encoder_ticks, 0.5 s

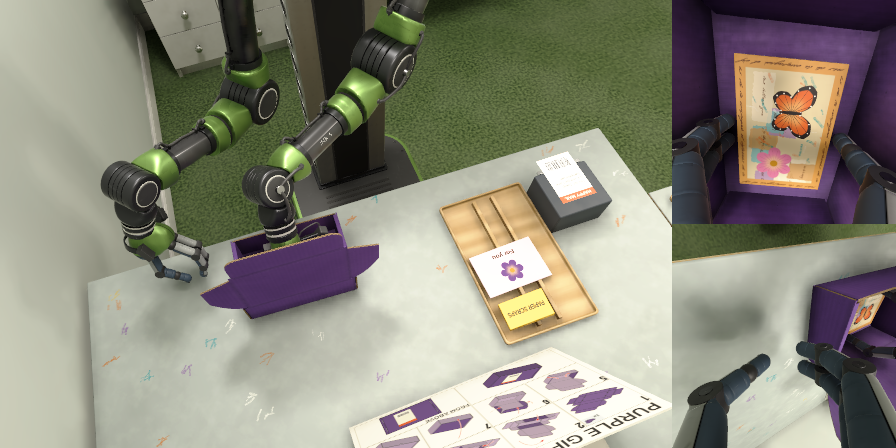R joints 47 3 110 1 -89 -125, 428 -481 71, 38 39 -84, 0 91 42, 28, tips 0 -24 145, 12 21 146, -12 22 147. L joints -57 35 56 -34 -70 -118, 466 -280 22, -1 0 -100, 100 -3 -1, 108, tips 0 63 145, 12 -61 147, -12 -62 147. Torso joints 602. Base. Camera 902 -245 974, -47 7 -88, 30 95 -8
2583,2078,3304,2058,1032,631,28,0,-24,145,12,21,146,-12,22,147,1394,2447,2685,1662,1252,702,108,0,63,145,12,-61,147,-12,-62,147,602,0,0,2048

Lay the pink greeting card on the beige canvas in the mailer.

2583,2078,3304,2058,1032,631,28,0,-23,145,12,22,146,-12,22,147,1396,2440,2860,1686,1112,606,108,0,63,145,12,-62,147,-12,-62,147,602,0,0,2048
